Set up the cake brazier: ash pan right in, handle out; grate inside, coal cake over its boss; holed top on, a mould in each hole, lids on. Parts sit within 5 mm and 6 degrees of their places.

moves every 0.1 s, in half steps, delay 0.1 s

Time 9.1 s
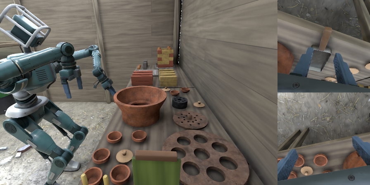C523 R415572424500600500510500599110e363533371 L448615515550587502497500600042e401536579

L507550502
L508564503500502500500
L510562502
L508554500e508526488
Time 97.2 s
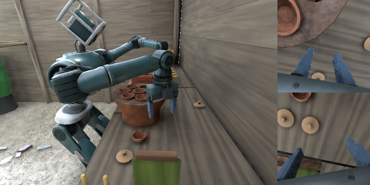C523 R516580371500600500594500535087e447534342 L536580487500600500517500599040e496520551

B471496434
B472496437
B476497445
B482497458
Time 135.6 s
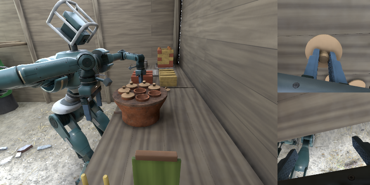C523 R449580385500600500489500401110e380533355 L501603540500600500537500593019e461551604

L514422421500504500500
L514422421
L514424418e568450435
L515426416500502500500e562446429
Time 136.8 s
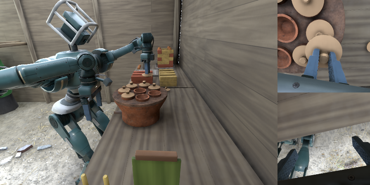C523 R449580386500600500489500401110e380533355 L512566481499600500541500591019e500525554

L521506390499502499500e507490393
L520514392e501500392
L519528406499502499500e498510407
L517540430499502499500
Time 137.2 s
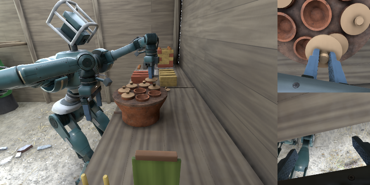C523 R449580385500600500489500401110e380533355 L517568457500600500542500591019e502523530

L510538458
L505520482
L503504497
hold
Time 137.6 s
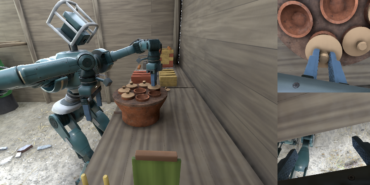C523 R449580385500600500489500401110e380533355 L519574447500600500543500590019e502526520

hold
L501514501
L501528501
L500534500
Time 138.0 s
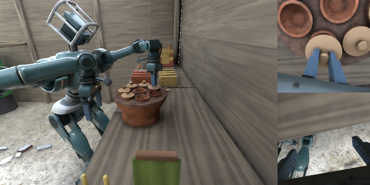C523 R449580385500600500489500401110e380533355 L519575447500600500543500590019e502526520

L500530500
L500522500
L501514501500500500516
L500508500
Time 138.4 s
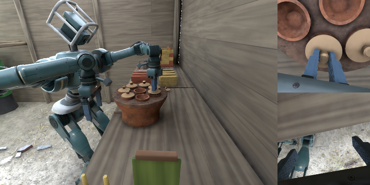C523 R449580385500600500489500401110e380533355 L519582447500600500543500590019e503530520

L500504500
L500502500
hold
hold
hold
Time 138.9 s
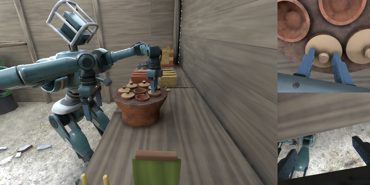C523 R449580385500600500489500401110e380533355 L519583447500600500543500590035e503530520

L500492500
L500482500
L500470500
L501462504
L510458532501502501500e498478524
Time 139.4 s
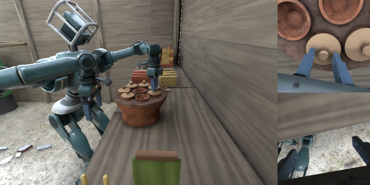C523 R449580385500600500489500401110e380533355 L519579447500600500543500590035e503529520

L520462566503504503505e502480552
L529474590503506506500e506494574
L533490603503506506500e504502584
L534502607504504504500
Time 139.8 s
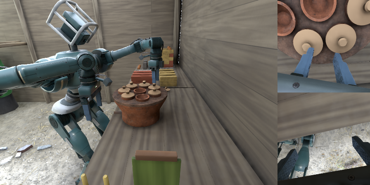C523 R449580386500600500489500401110e380533355 L523572459498600501546500589040e503526530

L534508607504504504500
L534522605503506506500
L533536600503506506500
L532546599505504506500e489524568
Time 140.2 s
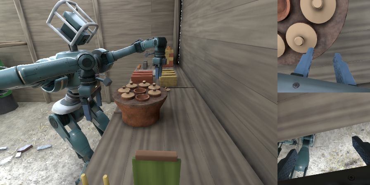C523 R449580385500600500489500401110e380533355 L530574482494600503549500587040e502529548

L532550596505504506500e486524562
L530552595504506504500e485524557
L529556593504506504500
L529558590504504504500
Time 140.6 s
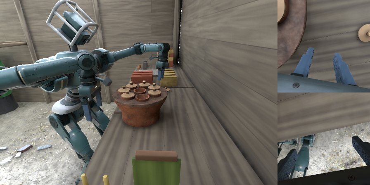C523 R449580385500600500489500401110e380533355 L536584503490599506552500585040e500535562

L530560592504504504500
L530560592504506504500
L529558590504506504500
L529560590504504504500e489520524
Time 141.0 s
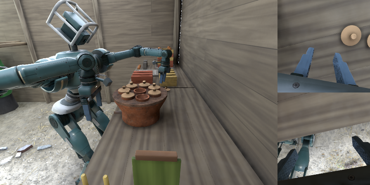C523 R449580386500600500489500401110e380533355 L543597523487599508556500583040e496541571

L528560589504504504500e488512519
Re499496501 L523556574503504503500e492514512
L516546556504504502500
L507526531
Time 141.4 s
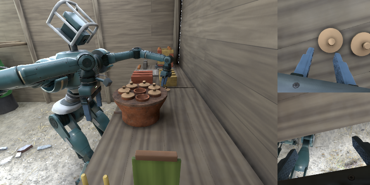C523 R449580385500600500489500401110e380533355 L548610542484598511558501581040e494545575

hold
hold
hold
hold
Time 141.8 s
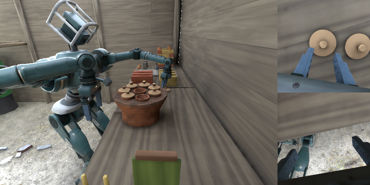C523 R449580385500600500489500401110e380532355 L549613546483598513559500581040e494546576

hold
L501500499
hold
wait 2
L496520501499500501500
